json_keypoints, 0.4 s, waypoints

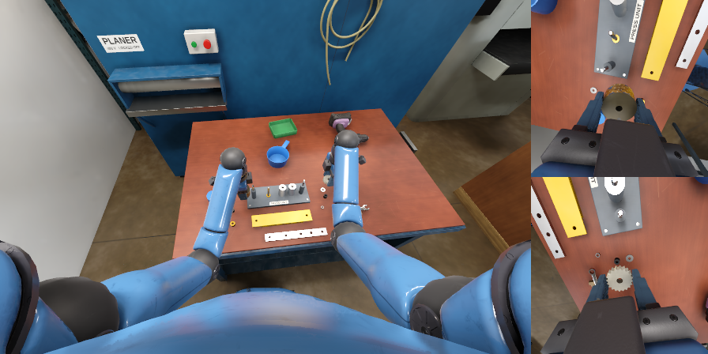R 580 -275 147, -1 0 -100, 99 11 -1, 44. L 513 91 163, 11 -4 -99, -99 -11 -10, 55. Base. Head 0 55. Camera 102 1 845, 57 0 -82, 0 -100 0
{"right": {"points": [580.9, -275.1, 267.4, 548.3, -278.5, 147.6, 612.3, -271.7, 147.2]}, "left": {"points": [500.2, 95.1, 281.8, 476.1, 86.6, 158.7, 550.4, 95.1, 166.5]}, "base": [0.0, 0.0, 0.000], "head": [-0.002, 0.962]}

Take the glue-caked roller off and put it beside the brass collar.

{"right": {"points": [581.0, -275.8, 267.2, 553.3, -278.7, 147.3, 607.4, -272.9, 147.0]}, "left": {"points": [431.2, 206.5, 266.9, 415.4, 202.2, 143.6, 479.8, 209.2, 152.4]}, "base": [-0.1, 0.0, 0.000]}
